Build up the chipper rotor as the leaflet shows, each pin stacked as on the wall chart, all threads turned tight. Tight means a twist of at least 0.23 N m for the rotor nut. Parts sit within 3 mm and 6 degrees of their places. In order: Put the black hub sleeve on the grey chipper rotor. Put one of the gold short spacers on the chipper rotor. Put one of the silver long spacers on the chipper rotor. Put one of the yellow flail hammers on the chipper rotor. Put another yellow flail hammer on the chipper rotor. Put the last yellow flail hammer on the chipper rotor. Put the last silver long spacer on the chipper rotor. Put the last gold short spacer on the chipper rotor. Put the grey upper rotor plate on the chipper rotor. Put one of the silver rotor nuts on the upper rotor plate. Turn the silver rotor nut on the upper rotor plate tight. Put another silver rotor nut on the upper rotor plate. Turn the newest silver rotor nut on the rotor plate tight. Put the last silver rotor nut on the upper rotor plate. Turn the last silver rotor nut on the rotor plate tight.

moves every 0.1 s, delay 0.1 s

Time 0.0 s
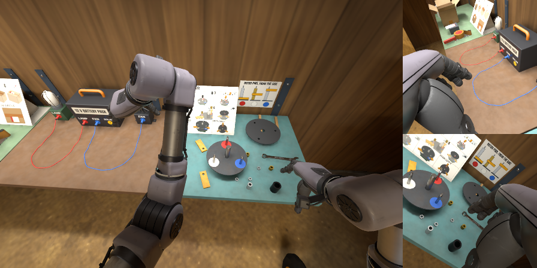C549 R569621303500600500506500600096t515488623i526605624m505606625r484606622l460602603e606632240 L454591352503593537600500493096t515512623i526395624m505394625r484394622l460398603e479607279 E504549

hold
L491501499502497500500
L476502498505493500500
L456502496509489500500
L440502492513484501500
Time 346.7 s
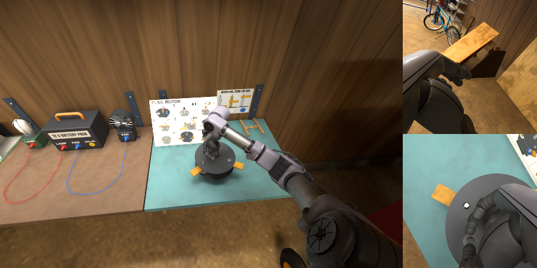C545 R515666377526578443438559552005t515531608i522557610m505545562r488542556l472540551e573625333 L363585184418557502503500600096t515512623i526395624m505394625r484394622l460398603e438629196 E442545

R483495507499465526500
R484496508500465527500
R486508508500468526500
R486524507500469525500
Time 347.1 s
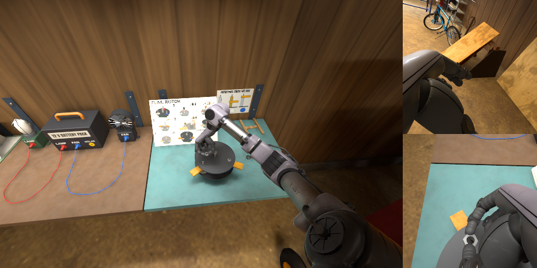C545 R508666380520586454404528510005t515531608i522557610m505545562r488542556l472540551e566623335 L363585184418557502503500600096t515512623i526395624m505394625r484394622l460398603e438629196 E442545

R490534504501478518500
R495535501501490508500
R500526501
hold
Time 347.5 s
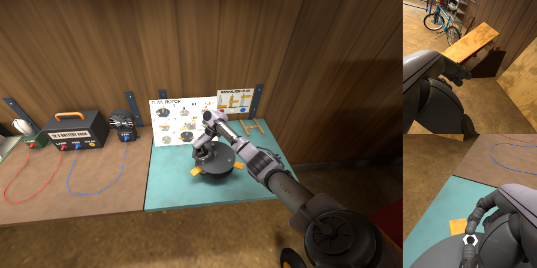C545 R505679382515589457401512490005t515531608i522557610m505545562r488542556l472540551e555624335 L363585184418557502503500600096t515512623i526395624m505394625r484394622l460398603e438629196 E442545

R500502500
hold
hold
R500501500500500501500
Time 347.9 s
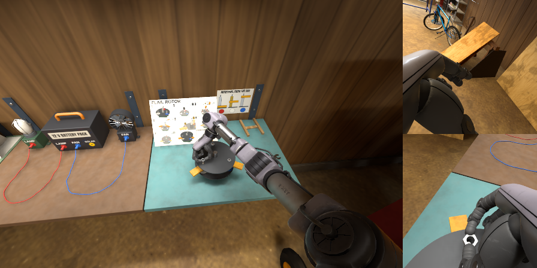C545 R505680381515589458401512491005t515531608i522557610m505545562r488542556l472540551e555625334 L363585184418557502503500600096t515512623i526395624m505394625r484394622l460398603e438629196 E442545

R500503500500499503500
R501505499500499503500
R501505500500499502500t503508498r500501500
R500505500
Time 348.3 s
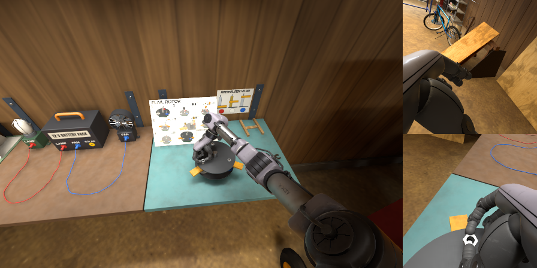C545 R505681381512590458401509489005t515531608i522557610m505545562r488543556l472540551e555625334 L363585184418557502503500600096t515512623i526395624m505394625r484394622l460398603e438629196 E442545

R499505500
R500505500
R501505500
R500504500
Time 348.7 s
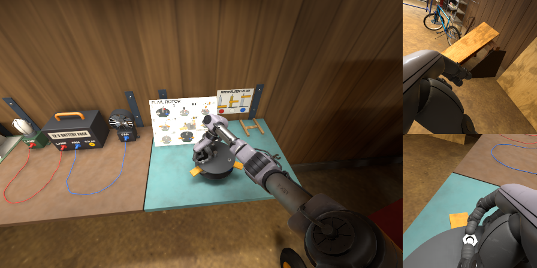C545 R505684381512590458401508489005t516531608i522558610m505545562r488543556l472540551e554625334 L363585184418557502503500600096t515512623i526395624m505394625r484394622l460398603e438629196 E442545

R500503500
R500500500
hold
hold
hold
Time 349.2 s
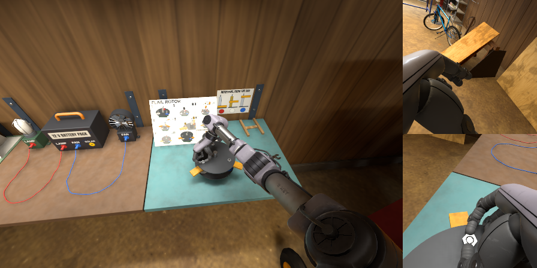C545 R505684381512590458401508489005t516531609i522558610m505545562r488543556l472540551e553625334 L363585184418557502503500600096t515512623i526395624m505394625r484394622l460398603e438629196 E442545

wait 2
R501500500500503500500
R502501501500519500500
R503501501500534500500t501506498i500492496
R503500499500527501500t500503499i500497499
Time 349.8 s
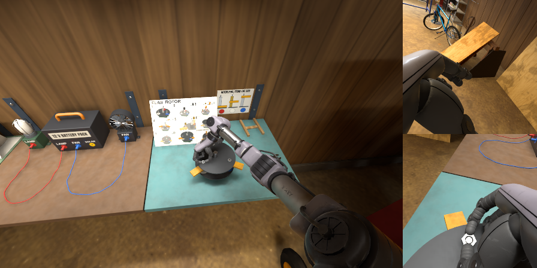C545 R505684382502590456401509514005t516531609i522558610m505545562r488543556l472540551e567628332 L363585184418557503503500600096t515512623i526395624m505394625r484394622l460398603e438629196 E442545

Rt500499500i500501500
hold
Rt501498500
R500501500i500501500
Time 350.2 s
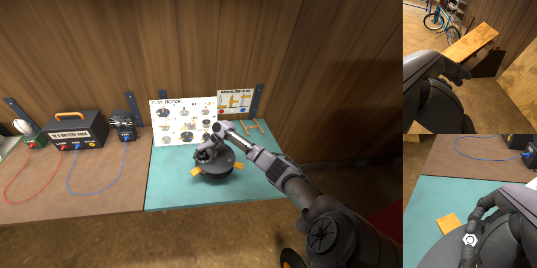C545 R505684381497590456403508524008t516529609i522559610m505545562r488543556l472540551e573628331 L363585184418557503503500600096t515512623i526395624m505394625r484394622l460398603e438629196 E442545

Rt500497500i500502500
Rt500495500i501507499m500499503r500499502l500499502
Rm500499507r500499505l500499504
Rt499499500m500499508r500499505l501498505
R500500500501498500500t499502500i500501500m500500506r500499505l500499505
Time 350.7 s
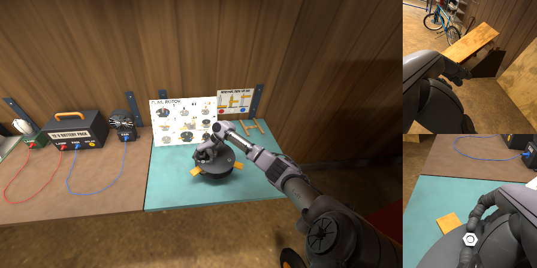C545 R505684381497590456403508524015t516525609i523566609m505543567r488542559l473539554e573628331 L363585184418557502503500600096t515512623i526395624m505394625r484394622l460398603e438629196 E442545

R499499499507483501500m500500505r500499505l500499504
R498498498515464502500r500498504l500500503
R497497498519454505500r500499503
R498498498520451508500
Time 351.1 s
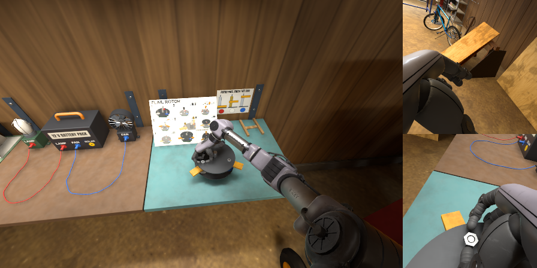C545 R505684381507595471401504490013t515527609i523566609m505543574r489540565l473538559e565628332 L363585184418557502503500600096t515512623i526395624m505394625r484394622l460398603e438629196 E442545

R501499498518452511500
R501499497515454512500i500499500
R500499498509470508500t500504500i500495500
hold
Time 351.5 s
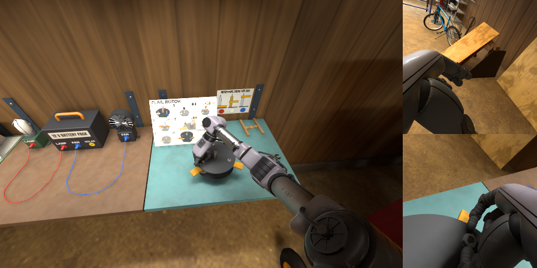C545 R505683382501600499427500431012t515527609i523565609m505543574r489540566l473538559e558628332 L363585184418557502503500600096t515512623i526395624m505394625r484394622l460398603e438629196 E442545

R500500500500498500500t500504500i499495500
Rt500499500i500499500
Rt501501499i500498499m500500499r500500499l500500499
Rt501504497i500496497m500500497r500500497l500500497
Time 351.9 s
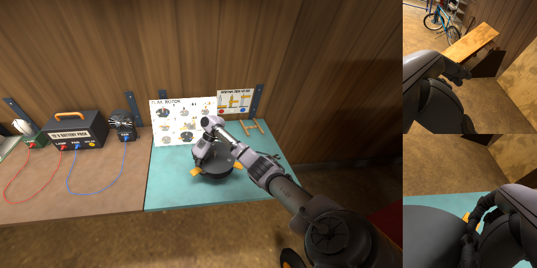C545 R505683382500600500431500428008t515529609i522561609m505543574r489540566l473538559e557628332 L363585184418557503503500600096t515512623i526395624m505394625r484394622l460398603e438629196 E442545

Rt501507497i500494497
Rm500500497r500500497l500500498
Rt501507498i500495498m500500497r500500497l500500498
R500500500500503500500m500500497l500500498
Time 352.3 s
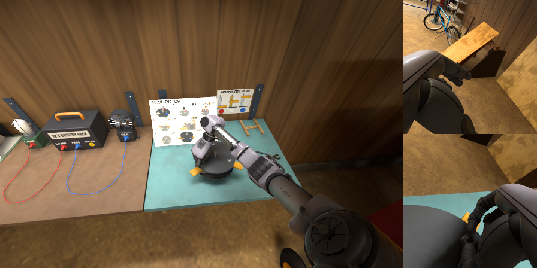C545 R505683382500600500431500428005t516531608i522558608m505543570r489540562l473538556e557628332 L363585184418557503503500600096t515512623i526395624m505394625r484394622l460398603e438629196 E442545

R501501501500523500500i500494498m500500497r500500497l500500498
R501501502501546500500t501508497m500500497l500501498
R502501501500556500500i499493497m500500497r500501497l500501498
R502502500500554500500m500500497l500501498
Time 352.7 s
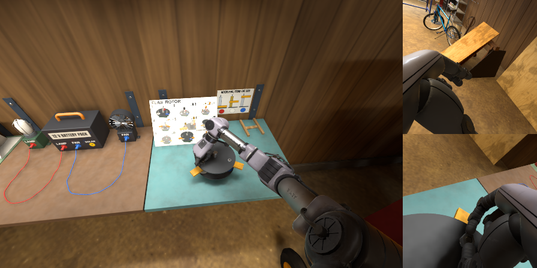C545 R505683382501600501406501465004t516532608i522559609m505543566r489540559l473538553e578628329 L363585184418557503503500600096t515512623i526395624m505394625r484394622l460398603e438629196 E442545

R502502500500551501500m500501498r500501498l500501498
R502501500500549502500
R502501499500549501500
R501502499500552500500i499492496m500501499r500501499l500501499
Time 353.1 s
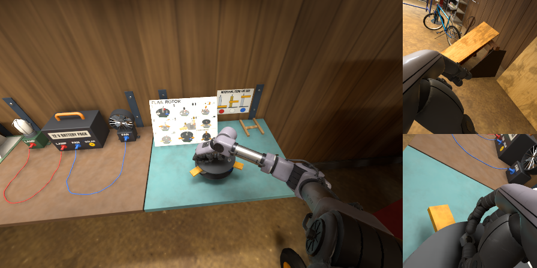C545 R506683383500600499407501537005t515532608i522559609m505544564r488542557l472539551e591630322 L363585184418557503503500600096t515512623i526395624m505394625r484394622l460398603e438629196 E442545

R501502499501555500500
R502502499501558500500
R502502499501560500500
R502502499500561499500
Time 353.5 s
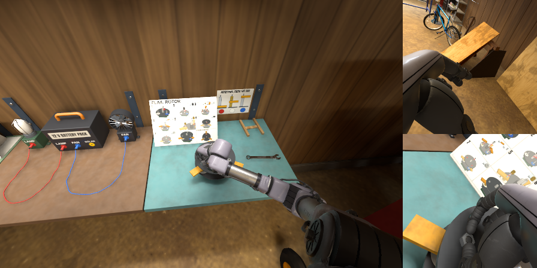C545 R506683383499600499464500593005t516532608i522559609m505545563r488543556l472540550e578646309 L363585184418557502503500600096t515512623i526395624m505394625r484394622l460398603e438629196 E442545

R501502498500561499500
R501502498500562498500
R500502498499559498500t501506498i500494496
R500501498500545498500t501503500i500498499
